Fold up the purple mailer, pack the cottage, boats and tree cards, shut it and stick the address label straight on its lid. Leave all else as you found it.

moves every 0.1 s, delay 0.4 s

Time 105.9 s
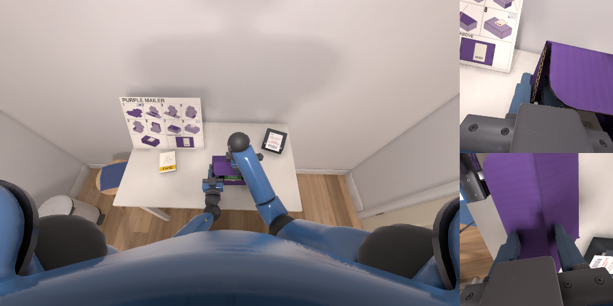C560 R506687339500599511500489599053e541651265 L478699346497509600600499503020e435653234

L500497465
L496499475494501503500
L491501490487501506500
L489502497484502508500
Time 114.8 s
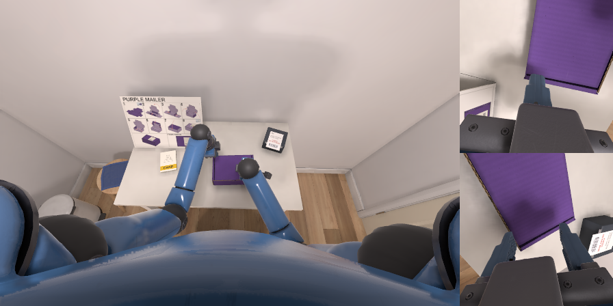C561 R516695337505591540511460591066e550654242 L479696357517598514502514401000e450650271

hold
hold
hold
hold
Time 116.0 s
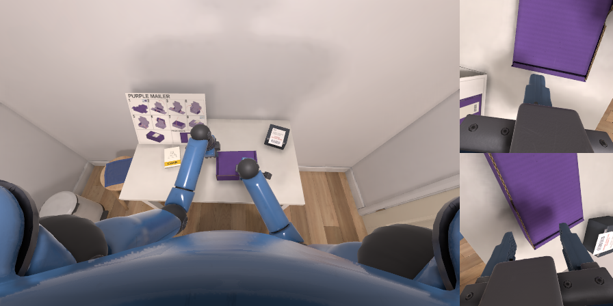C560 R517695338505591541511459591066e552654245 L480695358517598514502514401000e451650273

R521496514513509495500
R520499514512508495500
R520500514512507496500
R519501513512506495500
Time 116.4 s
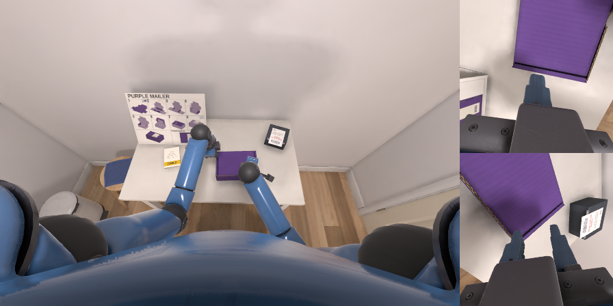C560 R525693344518581556522441578035e554654242 L480695358517598514502514401000e451650273

R518502511512505495500
R517503511511504495500
R517505511510503495500
R516507511509502495500
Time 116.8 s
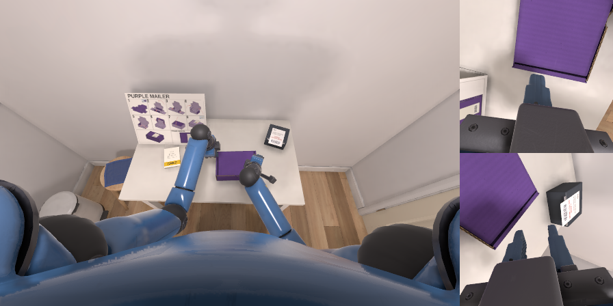C560 R534692350530567567526426562035e554654240 L480695358517598514502514401000e451650273

R516508511508502495500
R516508511507501495500
R515509510507500496500
R514510510507499497500
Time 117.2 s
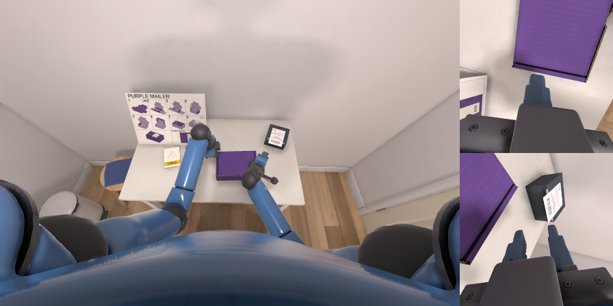C560 R542694356540553575523415547035e554654240 L480695358517598514502514401000e451650273

R514510510506499497500
R512510511505498497500
R511509513504497497500
R509508513504497498500
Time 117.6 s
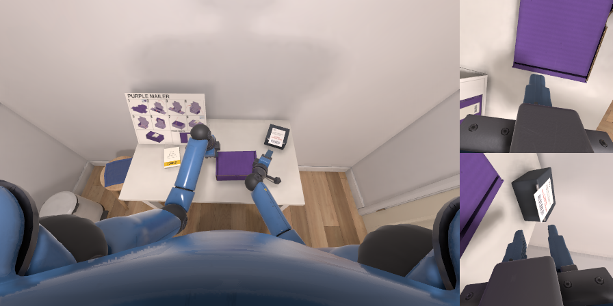C560 R549698361544540580518409536035e553654242 L480695358517598514502514401000e451650273

R507508514504496499500
R506508514503496500500
R505507515502495500500
R504508515501495500500
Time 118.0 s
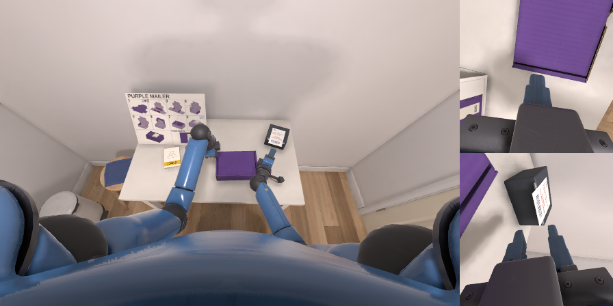C560 R555703366543532584512405529035e552654245 L480695358517598514502514401000e451650273

R504508514501495500500
R502504508
R501501502
hold
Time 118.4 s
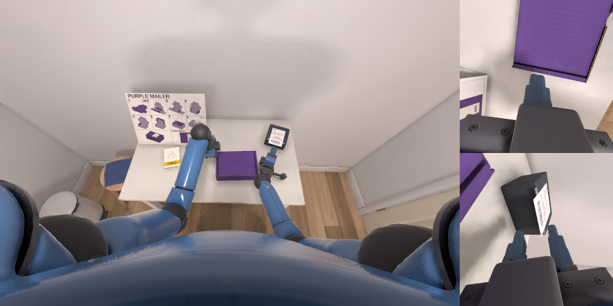C560 R558706373538527589510404525035e551654251 L480695358517598514502514401000e451650273

hold
hold
hold
R500499500
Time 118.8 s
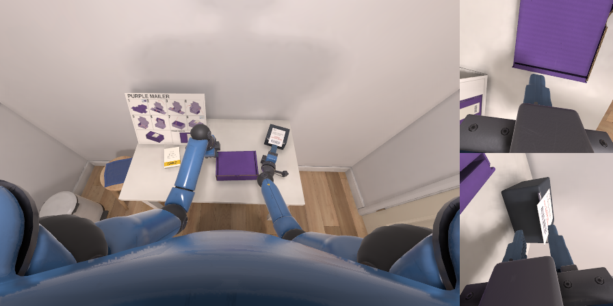C560 R559709376534526590509404525035e550654254 L480695358517598514502514401000e451650273

hold
hold
hold
R504498510501500501495
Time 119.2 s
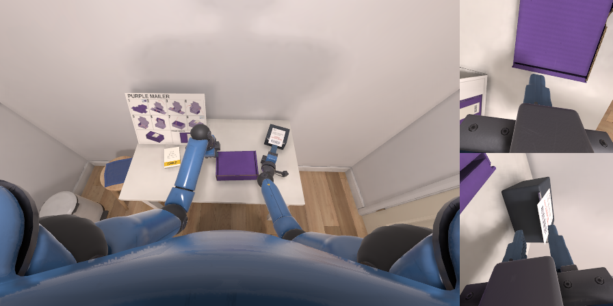C560 R559708376534526590509404525035e551654255 L480695358517598514502514401000e451650273

R508498521501500501483
R509498522
R507499518500500500465
R503498510
hold
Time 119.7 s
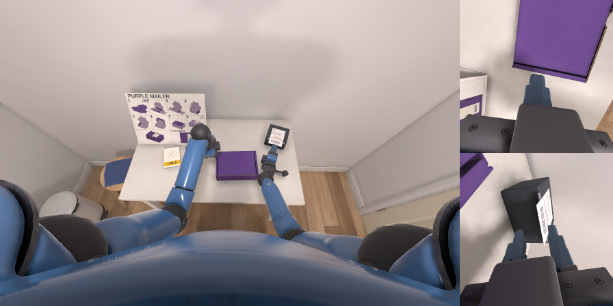C560 R560708378534526591509403524035e550653256 L480695358517598514502514401000e451650273

hold
R500502498
hold
hold
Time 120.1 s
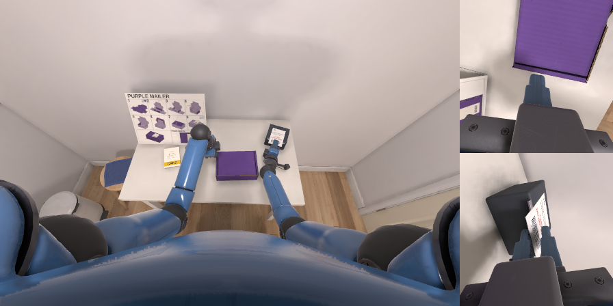C560 R562707386533526591510403524009e550652263 L480696358517598514502514401000e451650272

R499501494 L509499513500499500500
R497499489 L517499524499497499500
R494494484 L513499518
R492488479 L504499506
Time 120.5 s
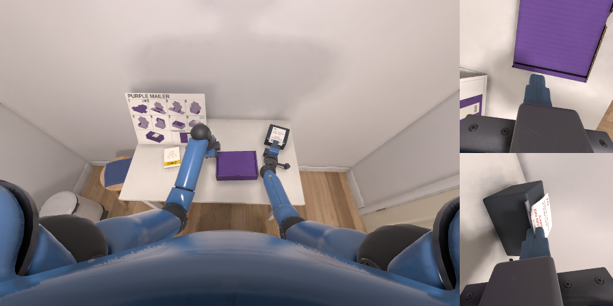C560 R563707386533525591509403523000e550652264 L480695358517598514502514401000e451650273

R488481470503499500500
R484472467508499499500 L499498497501500500500
R477472467509497499500 L499499498
R469477470507495500500
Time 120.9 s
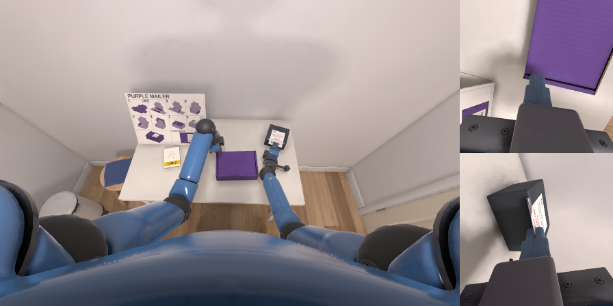C560 R561706382534526591510403524000e550653258 L484695365517598514505513401000e454647280

R462481472506493500500
R458483474506491500500
R456488474505489500500
R454494475504489499500
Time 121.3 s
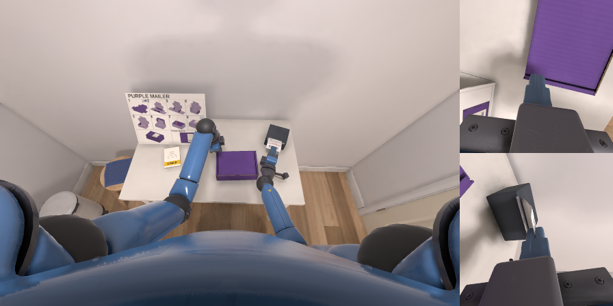C560 R554696369531518593509402516000e553654243 L485695365517597514505514401000e454647281

R452501477503489498500
R450508478501488498500
R449514480500488497500
R452515483500489497500
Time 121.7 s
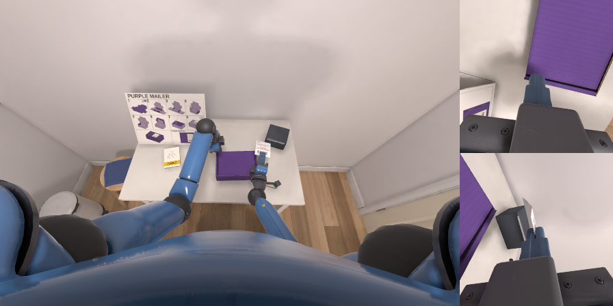C560 R536689356519511598507401510000e558653231 L484695365517598514505514401000e454647280

R470510490
hold
hold
R500499500500499500500
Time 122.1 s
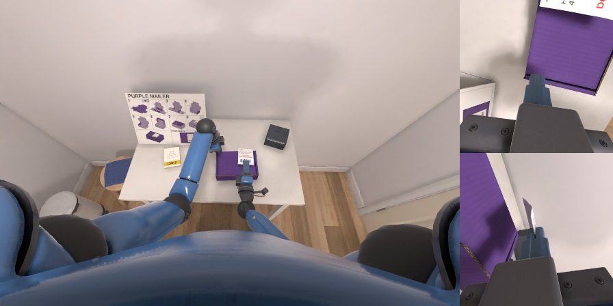C560 R515692346503509600502400509000e561653233 L484695365517597514505514401000e454647280

hold
hold
R499500500
hold
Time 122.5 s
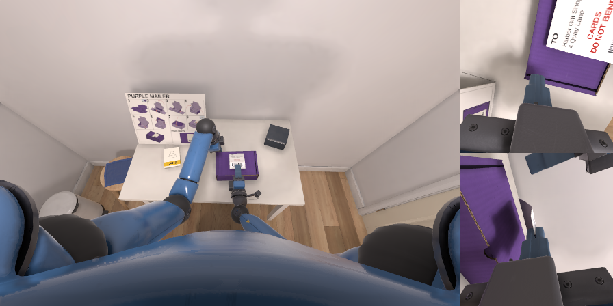C560 R507695343498509600500400509000e561654235 L484695365517597514505514401000e454647280

hold
L500500499
hold
hold
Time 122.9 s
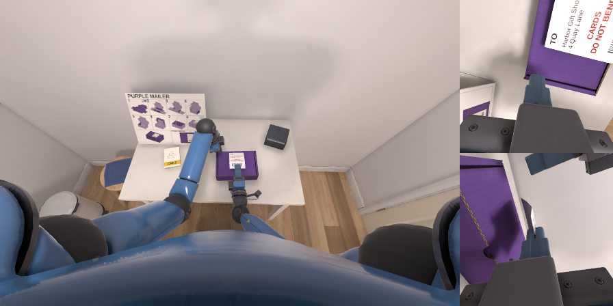C560 R507695343497509600500400509000e561654235 L484695365517597514505514401000e454647280

hold
R501511504 L517503499
R502521508 L534506497
R502521506500501500500 L539508497
R501516502 L538510498
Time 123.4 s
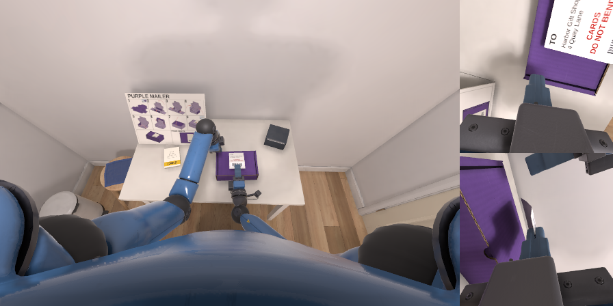C560 R507695343497509600500400509000e561654235 L484695365517597514505514401000e454647280

R500511501 L532517499
R500507500 L525523499
L513520499500500500500
L503512500
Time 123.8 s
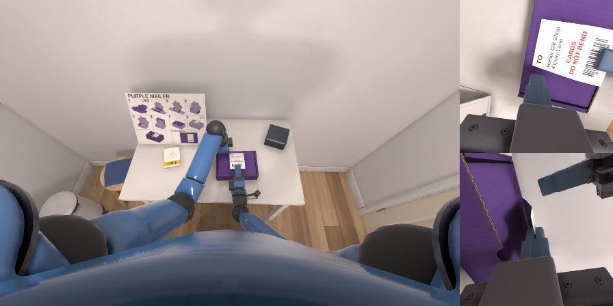C560 R508701346498509600500400509000e557654239 L496698364517598514505514401000e458646281

R499500500 L500507500
L499505500
L500504500
hold
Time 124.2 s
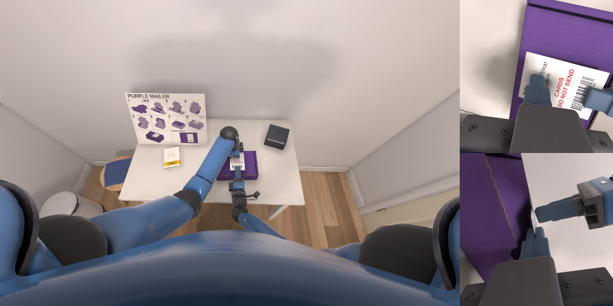C560 R508705346498509600500400509000e555654240 L507706364516598514505513401000e463644283

hold
R500498500500499500512
R500496498
R500496491
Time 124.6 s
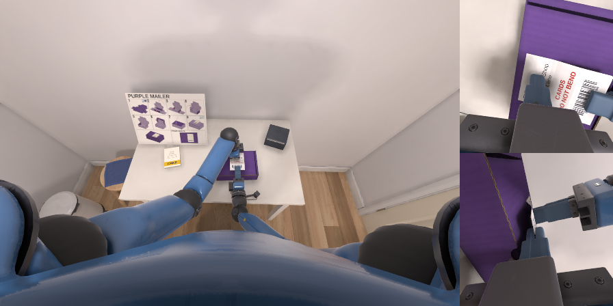C560 R508705346498509600500400509000e555654241 L507708364517598514505514401000e463644284

R500498482
R501500478 L499504500
R503499482500501500500
R512497489494505497500
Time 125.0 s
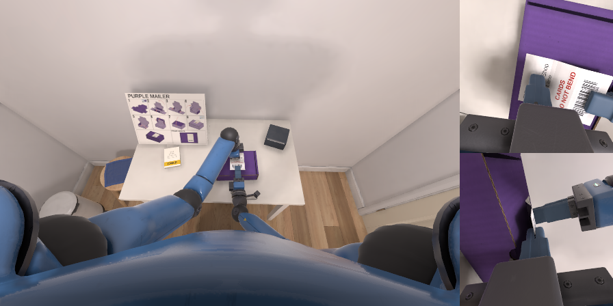C560 R508704346498509600500400509000e555654240 L507708364516598514505513401000e463644284

R521494497488507495540 L499503499
R526493501485507495540 L499497496
R527493501484507496540 L500491490
R527494502484506497530 L501491481
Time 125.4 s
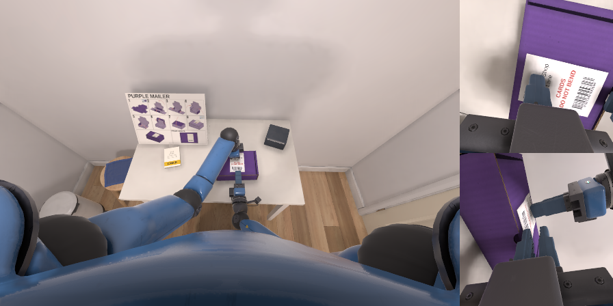C560 R508704338498509600500400509013e560654237 L507708364517598515505514401000e463644284

R527495504484505498500 L500497475
R527496506485504499500 L499505482
R526497507486502501500 L500510493
R526498508487501502500 L500510499
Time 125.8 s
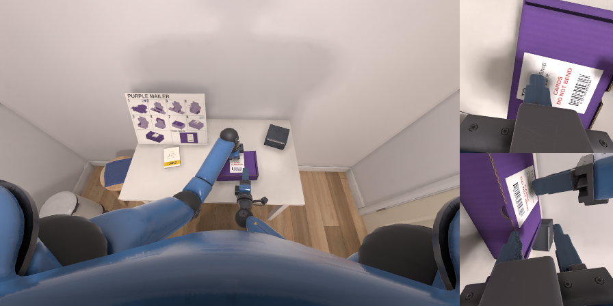C560 R519701337510530595495405531055e566652229 L507706362517598514505513401000e462645281

R526497508488499502500 L500507501
R526496508491498503500
R525496509493497504500
R525495510495495505500
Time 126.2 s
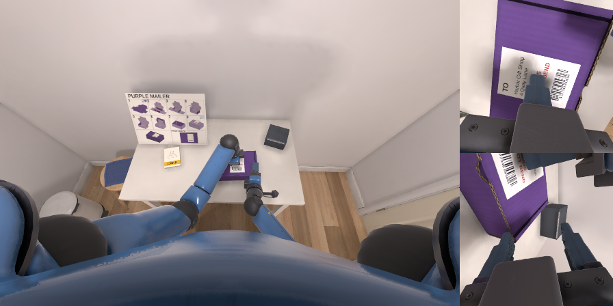C560 R531699340515551585497415552071e565652225 L507708355517598514505514401000e460648276

R524494510497494505500 L500503500
R524494510500494504500 L500497496
R523494509502495503500 L500490491
R514496505502497502500 L501490482
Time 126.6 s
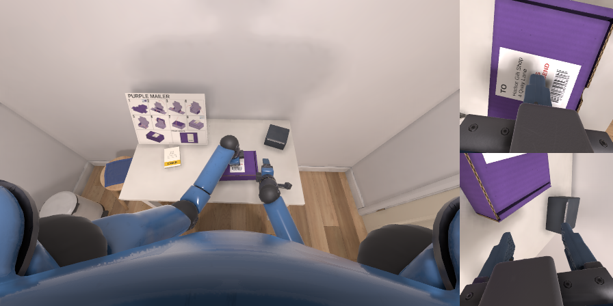C560 R543697343510564577499423564071e559652222 L507708355517598514505514401000e460648276

R504498501 L501497476
L500505482
L500509492
L500510498
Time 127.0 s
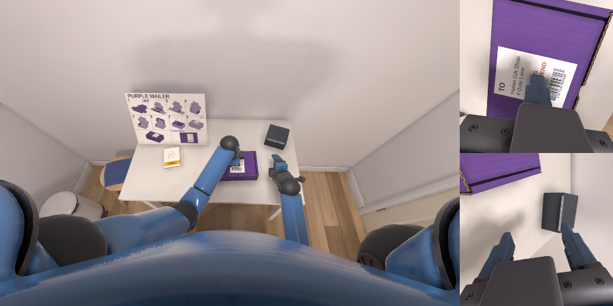C560 R554695347499565576499424565071e552652222 L507706352517598514505513401000e460649273

L500508501
hold
hold
hold
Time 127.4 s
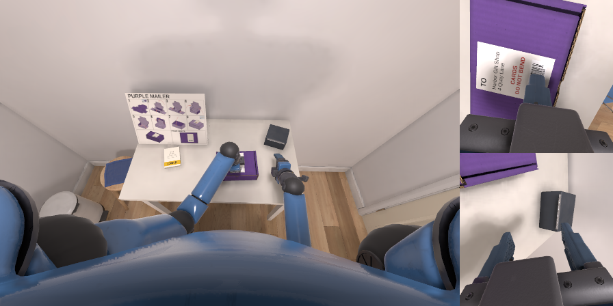C560 R555694348498564577499423564071e551652223 L508708346517598514505514401000e458651268

hold
hold
hold
R500501502
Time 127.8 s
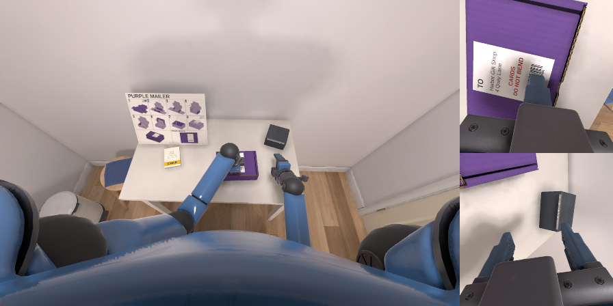C560 R555694348498564577499423564071e551652223 L508709345517598514505514401000e458651268

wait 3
L496486502500500500540
L489469502500500500540
L475469502500500500540
L460479502500500500540
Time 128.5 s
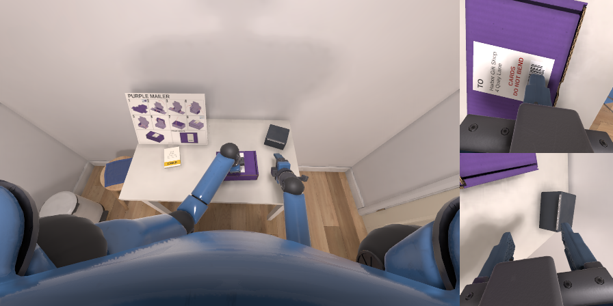C560 R555694348498564577499423564071e551652224 L508709345517598514505514401000e458651268

L452485503500500500540
L451486503500500500540
L452487503500500500537
L452487504
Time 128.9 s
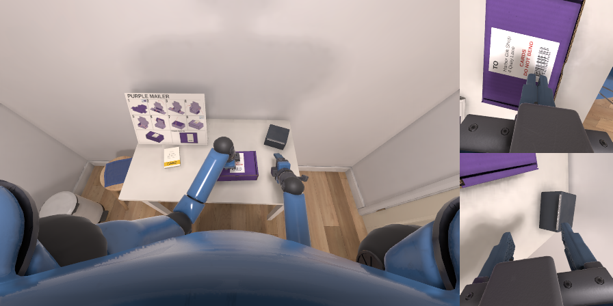C560 R555694348498564577499423564071e551652223 L499698346516598514505514401012e455651266

L452487503
L455488503
L472492502
hold
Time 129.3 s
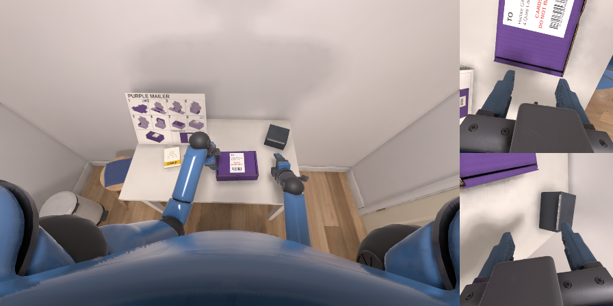C560 R555694348498564577499423564071e551652223 L478692347517597514505514401069e450653263

hold
hold
hold
hold
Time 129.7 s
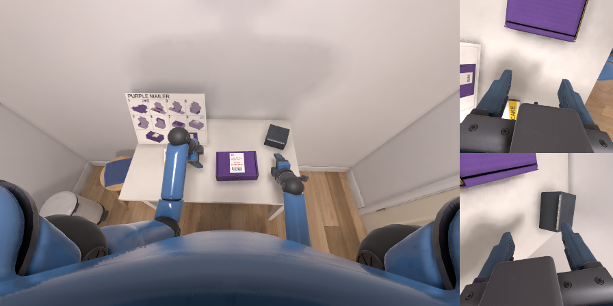C560 R555694348498564577499423564071e552652223 L462687348517597514505514401070e446653263

hold
L500500500
hold
hold
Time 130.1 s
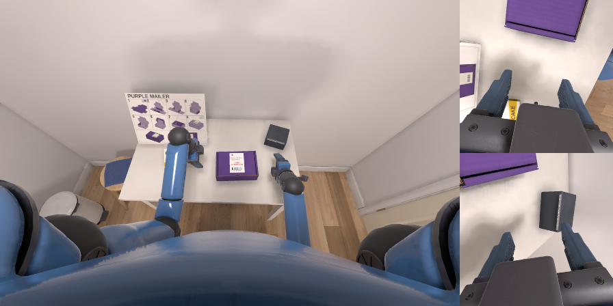C560 R555694348498564577499423564071e551652223 L462688348517598514505514401070e446653263

hold
hold
hold
hold
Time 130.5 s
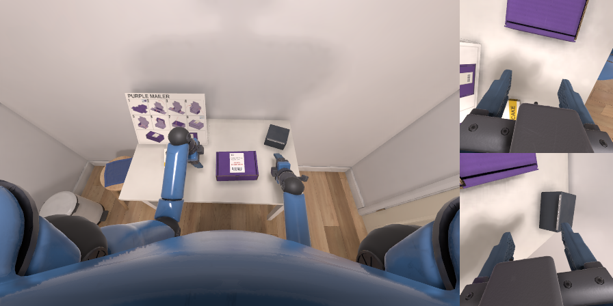C560 R555694348498564577499423564071e551652223 L463688348517598514505514401070e446653263

hold
hold
hold
hold
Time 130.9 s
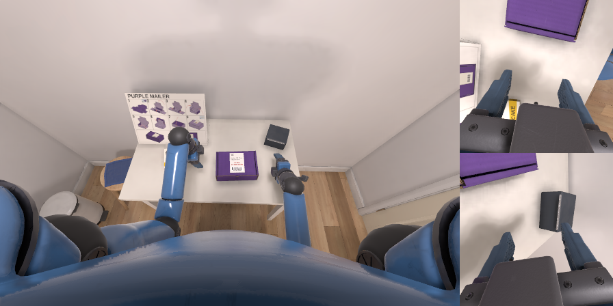C560 R555694348498564577499423564071e551652223 L463688348517598514505514401070e446653263

hold
hold
hold
hold
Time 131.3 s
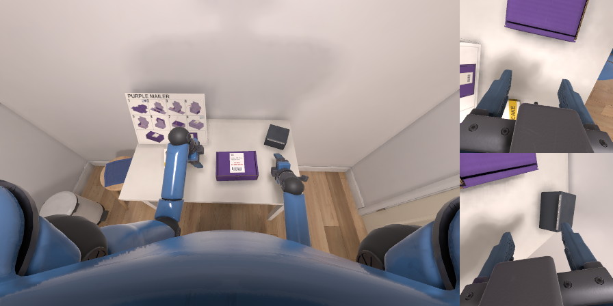C560 R555694348498564577499423564071e551652223 L463688348517598514505514401070e446653263

done
